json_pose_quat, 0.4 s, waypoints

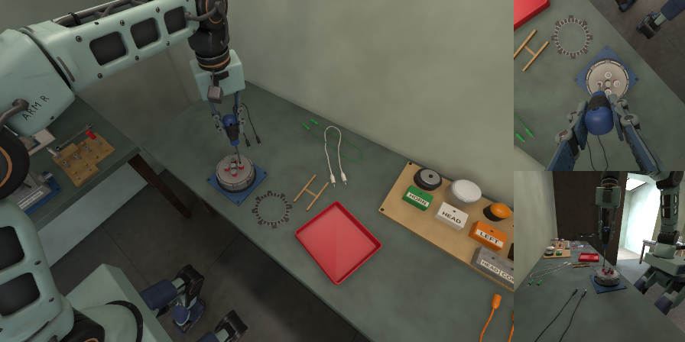R 556 100 250, -2 -1 -100, -87 49 1, 31. Base. Camera 316 -253 689, 35 41 -84, 66 -75 -9
{"arm": {"position": [0.556, 0.100, 0.250], "rotation": [0.012, 0.507, -0.862, 0.001], "gripper": 0.031}, "base": [0.000, 0.000, 0.000]}

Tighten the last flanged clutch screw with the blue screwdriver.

{"arm": {"position": [0.555, 0.100, 0.255], "rotation": [0.005, 0.789, -0.614, 0.003], "gripper": 0.023}}
